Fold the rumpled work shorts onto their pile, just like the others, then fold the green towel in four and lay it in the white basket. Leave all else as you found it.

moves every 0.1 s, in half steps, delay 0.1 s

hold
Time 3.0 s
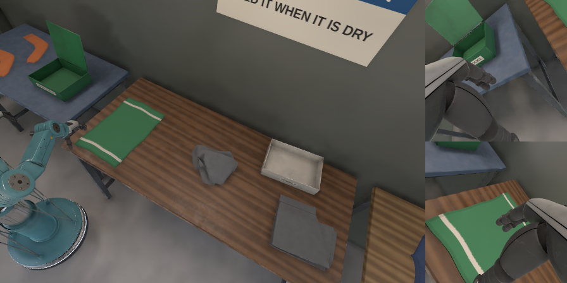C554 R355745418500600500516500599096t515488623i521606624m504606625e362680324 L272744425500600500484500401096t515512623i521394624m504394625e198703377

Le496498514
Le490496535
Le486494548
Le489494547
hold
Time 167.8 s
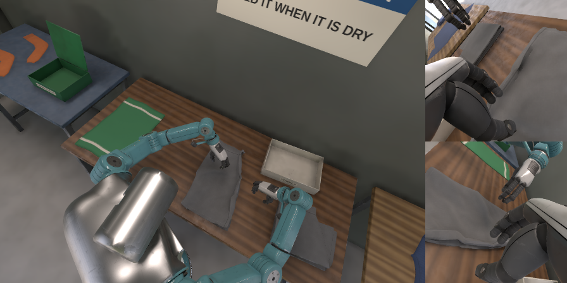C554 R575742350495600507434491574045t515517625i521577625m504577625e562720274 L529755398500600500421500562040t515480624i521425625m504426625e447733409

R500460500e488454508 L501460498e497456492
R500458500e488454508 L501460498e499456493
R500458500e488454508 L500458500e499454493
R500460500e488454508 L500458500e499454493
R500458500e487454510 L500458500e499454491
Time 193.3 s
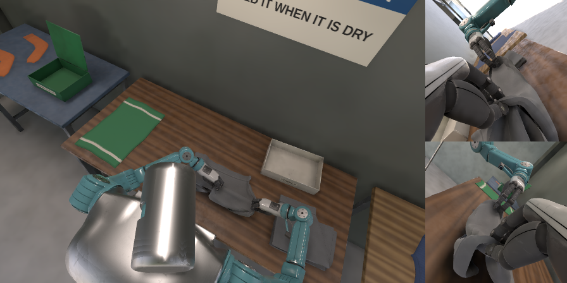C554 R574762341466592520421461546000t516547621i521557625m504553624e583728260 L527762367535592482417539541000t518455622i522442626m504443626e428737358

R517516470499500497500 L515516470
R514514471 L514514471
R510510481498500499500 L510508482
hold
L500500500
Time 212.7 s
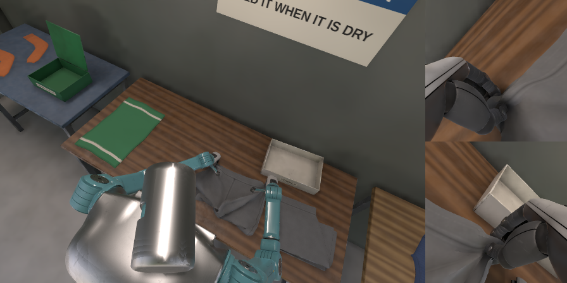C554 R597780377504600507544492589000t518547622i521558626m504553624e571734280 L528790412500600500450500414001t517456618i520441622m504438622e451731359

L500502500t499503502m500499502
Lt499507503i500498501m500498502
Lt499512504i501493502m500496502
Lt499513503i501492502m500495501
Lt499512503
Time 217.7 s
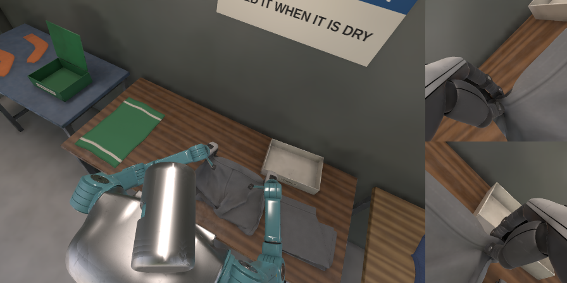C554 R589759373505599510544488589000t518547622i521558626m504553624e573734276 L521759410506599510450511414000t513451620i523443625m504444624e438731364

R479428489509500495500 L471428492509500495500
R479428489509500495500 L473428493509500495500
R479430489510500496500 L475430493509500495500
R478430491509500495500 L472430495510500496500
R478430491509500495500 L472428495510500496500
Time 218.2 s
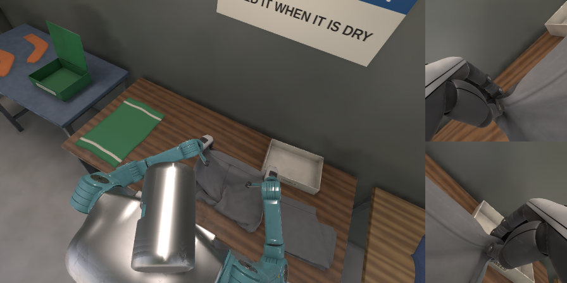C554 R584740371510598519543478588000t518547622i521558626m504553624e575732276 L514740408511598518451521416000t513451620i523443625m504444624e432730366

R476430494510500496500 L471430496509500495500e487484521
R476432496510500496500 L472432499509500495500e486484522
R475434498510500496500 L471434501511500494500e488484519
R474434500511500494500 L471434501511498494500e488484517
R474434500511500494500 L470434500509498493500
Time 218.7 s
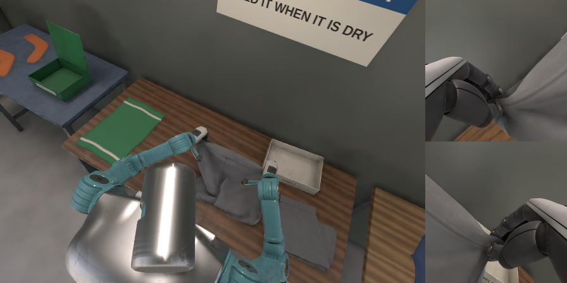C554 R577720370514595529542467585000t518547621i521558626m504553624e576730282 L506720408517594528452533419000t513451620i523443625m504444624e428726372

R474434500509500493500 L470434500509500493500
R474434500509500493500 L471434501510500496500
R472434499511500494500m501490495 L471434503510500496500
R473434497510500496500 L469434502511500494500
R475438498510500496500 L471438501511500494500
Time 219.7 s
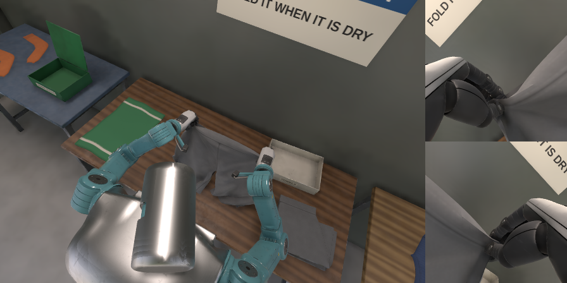C554 R568696370520588542539453579000t518548621i521556626m506552624e575723296 L496696408523588540455547424000t513451621i523443625m504443624e425719378

hold
hold
hold
hold
hold
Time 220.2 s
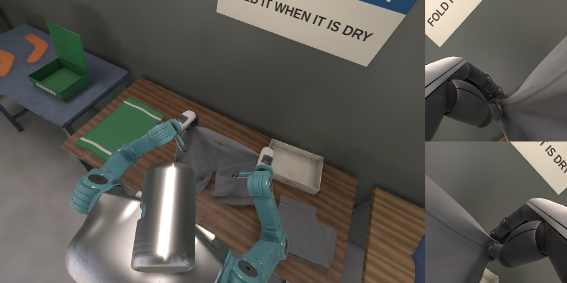C554 R568696370520588542539453579000t518548621i521556626m506552624e575723296 L496696408523588540455547424000t513451621i523443625m504444624e426719378

hold
hold
hold
B496502500
B488506500
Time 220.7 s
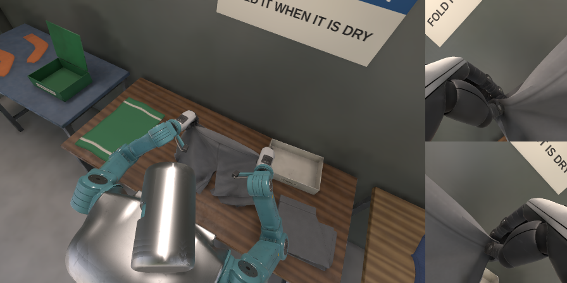C554 R568696370520588542539453579000t518548621i521556626m506552624e575723295 L496696408523588540455547424000t513451621i523443625m504444624e425719377

B478511500
B468515500
R495496496 B460519500
B454522500
B449525500
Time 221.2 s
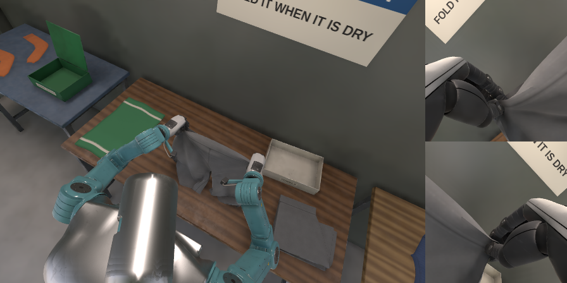C554 R556696361520589542539453579000t518548621i521556626m506552624e563723287 L484696400523589540455547424000t513451620i523443625m504444624e414719369

B444527500
B441528500
B440529500
B441529500
B443528500
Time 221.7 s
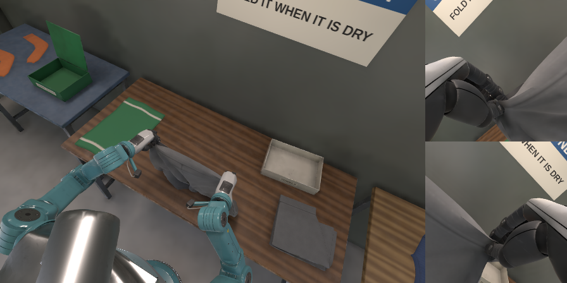C554 R528696341520588542539453579000t518548621i521556626m506552624e536723267 L456696379523588540455547424000t513451620i523443625m504444624e386719349

B446526500
B450523500
B457520500
B464517500
B472514500
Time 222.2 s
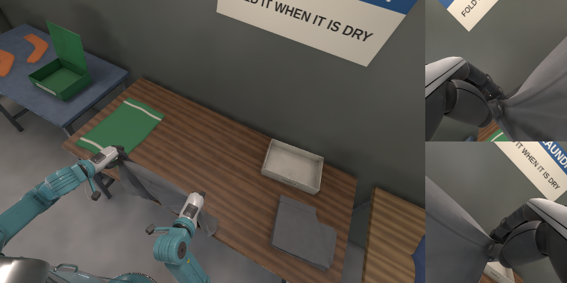C554 R502696322521588542539453579000t518548621i521556626m506552624e510723248 L430696360524588541455547424000t513451621i523443625m504444624e360719330

B481509500
B491504500
hold
hold
hold
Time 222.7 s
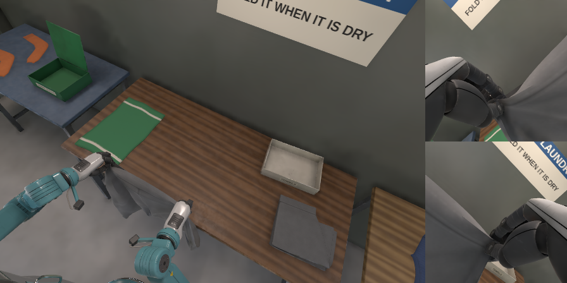C554 R494696316521588542539453579000t518548621i521556626m506552624e502723242 L422696355524588540455547424000t513451621i523443625m504444624e352719324

hold
hold
L500500500
hold
hold
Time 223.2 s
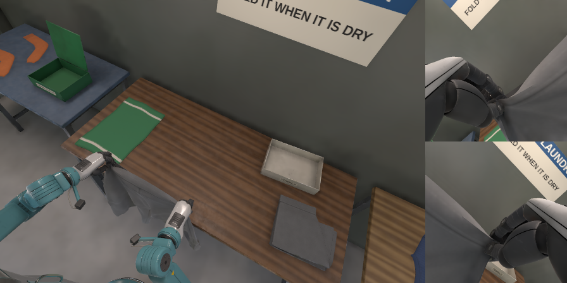C554 R494696317520588542539453579000t518548621i521556626m506552624e502723243 L423696355523588540455547424000t513451621i523443625m504444624e352719324

hold
L500500500
R500500500
hold
hold
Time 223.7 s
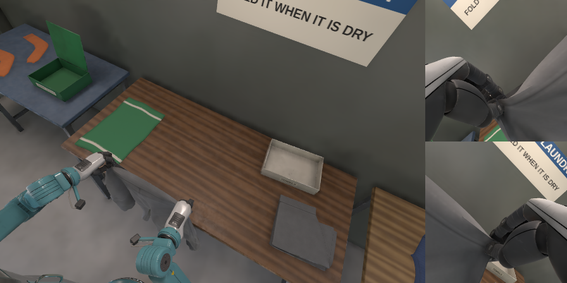C554 R494696317520588542539453579000t518548621i521556626m506552624e502723243 L422696355523588540455547424000t514451621i523443625m504444624e352719324

hold
hold
hold
hold
R500506500e497510503 L500506500e505512498
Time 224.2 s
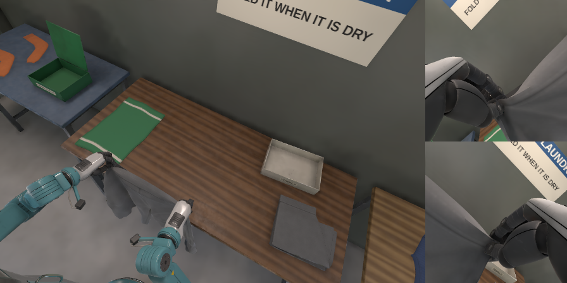C554 R494696317520588542539453579000t518548621i521556626m506552624e502723243 L423696355523588540455547424000t514451621i523443625m504444624e352719324

R500520500e491528507 L500520500e513530495
R502536501e487546510 L500536500e518550494
R502548501e488556508 L499548502e516560494
R502558501e488562503 L499558502e511566489
R500554500e490558504 L500554500e512562492
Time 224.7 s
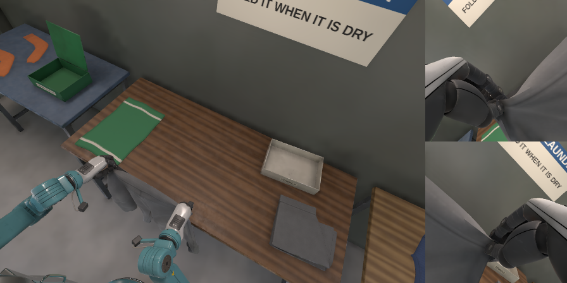C554 R494703317520588542539453579000t518548621i521556626m506552624e500731244 L423703355523589540455547424000t514451621i523443625m504444624e355728323

R500546500e494552508 L500546500e513554499
R500544500e495550511 L500544500e514552502
R500544500e495552513 L500544500e514552502
R501544498e495550513 L500544500e516552503
R501542498e496548516 L500542500e516552503
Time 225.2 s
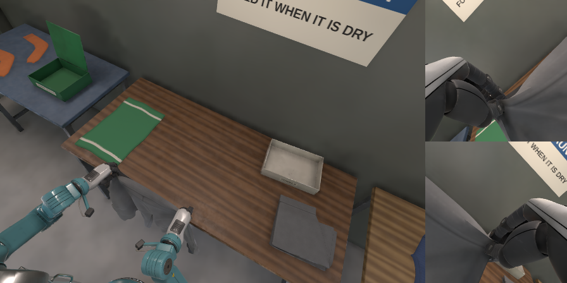C554 R494717317520588542539453579000t518548621i521556626m506552624e498746245 L423717355523588540455547424000t514451621i523443625m504444624e358744322

R500542500e493550517 L498542499e519552502
R498534499e492546523 L498534499e524548504
R499522497e495534528 L498522499e529538508
Re494516519 L499508497e523520503
hold
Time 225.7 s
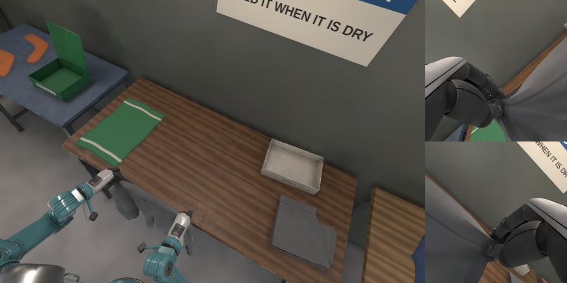C554 R494726317520588542539453579000t518548621i521556626m506552624e496758250 L423726355523588540455547424000t514451621i523443625m504444624e363757323

hold
hold
hold
R500500500
hold
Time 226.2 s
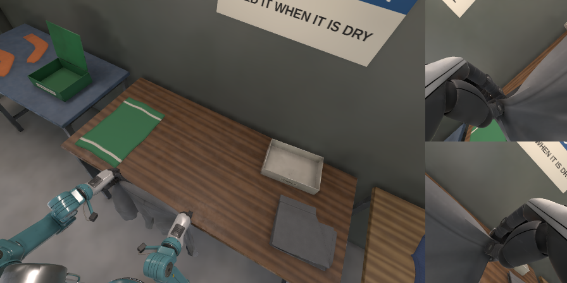C554 R494726317520588542539453579000t518548621i521556626m506552624e495759251 L423726355523588540455547424000t514451621i523443625m504444624e364757323

hold
R503524503495498502500e518502479 L500524504494504504500
R508550508487496505500e523506466 L502548510488510508500
R509562510484496506500e510514465 L505562513487512510500
R506562511486496507500e499516471 L503562512487512510500
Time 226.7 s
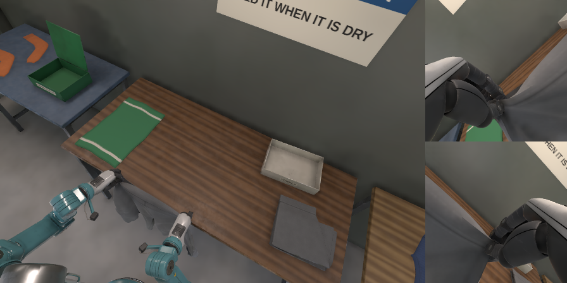C554 R494731317519590538539457582000t518548621i521556626m506552624e498759248 L423731356522591536452542423000t514451621i523443625m504444624e362759321

R506562511486494507500e497516472 L503562512487512510500
R509562510484494506500 L503562512487512510500
R509562510483496508500 L503562512487512510500
R509562510486496507500 L504560515485510509500
R512558518489498506500 L508556521488506508500
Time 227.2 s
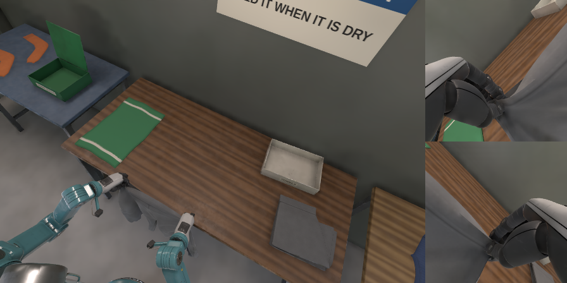C554 R496747320511596526537472588000t518548621i521556626m506552624e497763241 L424748358517596523440528425000t514451621i523443625m504444624e356763317

R517554527490498504500 L514552528493504506500
R519552532490500504500 L516552533493502506500
R519552532490500502500 L517552536493500506500
R519550532492500503500 L518550534493498506500
R517546531492500503500 L515546530493498506500
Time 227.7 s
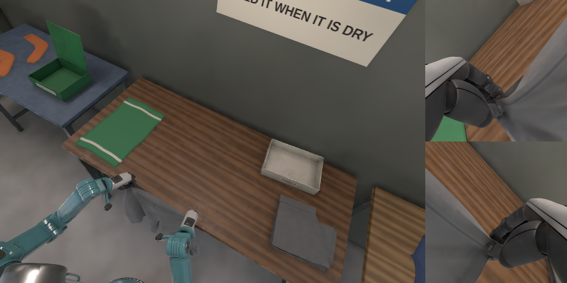C554 R499762326507598516537482591000t518548621i521556626m506552624e496764240 L427762365512598513436518425000t514451621i523443625m504444624e355764316

R511530520 L509530519
hold
R502500501 L499500502
hold
hold
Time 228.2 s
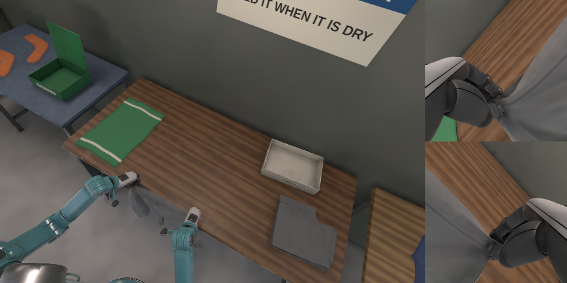C554 R502769330505599513537486592000t518548621i521556626m506552624e496764241 L429769369509599510436514424000t514451621i523443625m504444624e357764316

hold
hold
hold
hold
hold
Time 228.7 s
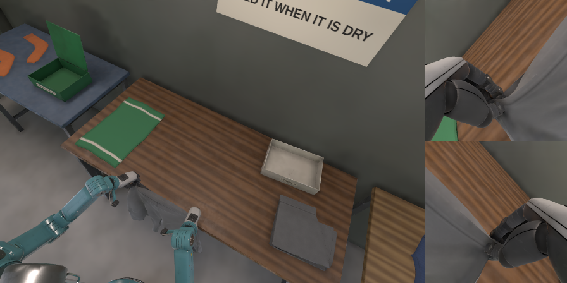C554 R502769330505599513537486592000t518548621i521556626m506552624e496764241 L429769369509599510436514424000t514451621i523443625m504444624e357764316

hold
hold
hold
hold
hold
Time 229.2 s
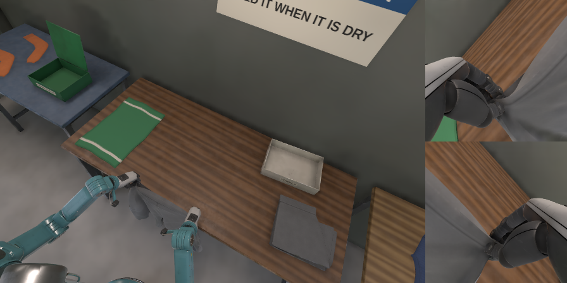C554 R502769330505599513537486592000t518548621i521556626m506552624e496764241 L429769369509599510436514424000t514451621i523443625m504444624e357764316

hold
hold
hold
hold
hold
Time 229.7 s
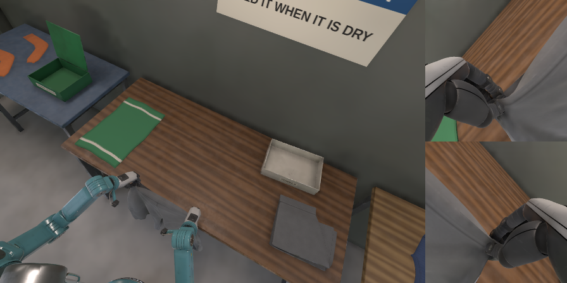C554 R502769330505599513537486592000t518548621i521556626m506552624e496764241 L429769369509599510436514424000t514451621i523443625m504444624e357764316

hold
hold
hold
hold
hold
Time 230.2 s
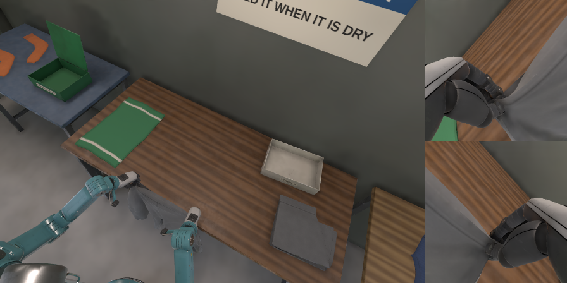C554 R502769330505599513537486592000t518548621i521556626m506552624e496764241 L429769369509599510436514424000t514451621i523443625m504444624e357764316

hold
hold
hold
hold
hold
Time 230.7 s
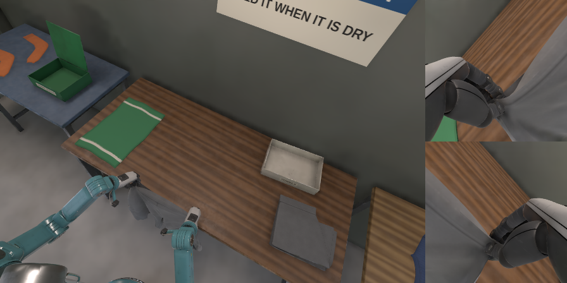C554 R502769330505599513537486592000t518548621i521556626m506552624e496764241 L429769369509599510436514424000t514451621i523443625m504444624e357764316

hold
hold
hold
hold
hold
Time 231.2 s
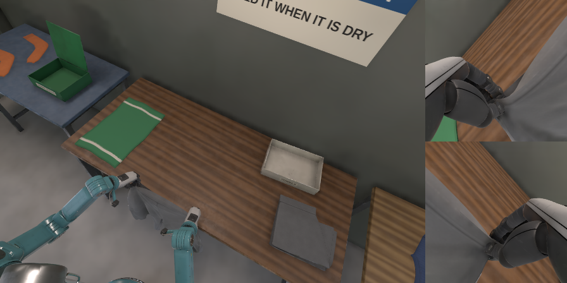C554 R502769330505599513537486592000t518548621i521556626m506552624e496764241 L429769369509599510436514424000t514451621i523443625m504444624e357764316

hold
hold
hold
hold
hold
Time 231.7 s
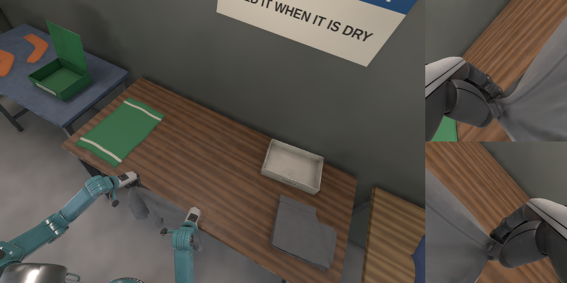C554 R502769330505599513537486592000t518548621i521556626m506552624e496764241 L429769369509599510436514424000t514451621i523442625m504444624e357764316

hold
hold
hold
Lt506473484
R504504502 L502502505499500502500
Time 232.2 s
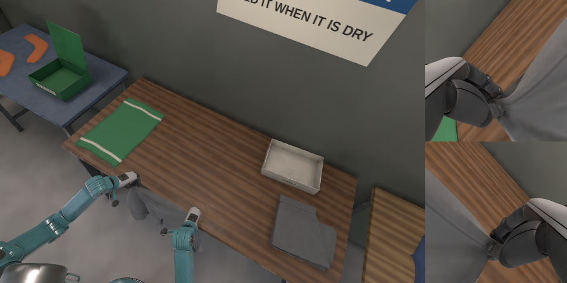C554 R502769330505599513537486592000t518548621i521556626m506552624e496764241 L429769369509599510436514424000t514451621i523442625m504444624e357764316

R510514513497500501500 L507512514498500504500
R514524523495502502500 L512522523497498503500
R516526529495502502500 L514528528497498503500
R515526526495502502500 L513528530496498505500
R515526526495500502500 L514526528496498505500
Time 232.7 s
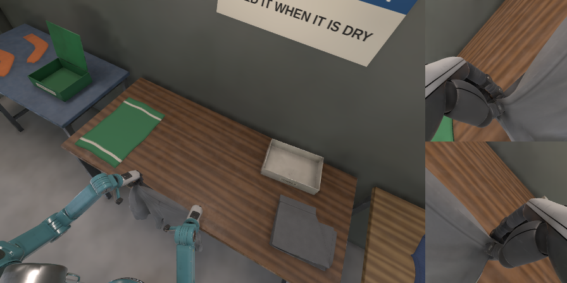C554 R504773334504599510538489592000t518548621i521556626m506552624e495763244 L432773373507599508437511423000t514451621i523442625m504444624e359763317

R517528527495500502500 L514528528496496505500
R516528529495502502500 L516528529497496503500
R517524531495502502500 L517524531497498503500
R521516537e514474528 L518516538497498503500
R525510543497502501500e522464531 L522508544497496501500e522468529
